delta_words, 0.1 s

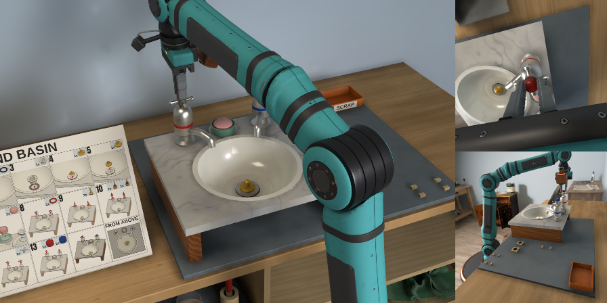R -132 653 1168, 0 100 0, -35 0 94, 20. Camera 924, -2 58 81, 100 3 0

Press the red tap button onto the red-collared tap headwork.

R down 4 near 1 tipaway 0 close 12
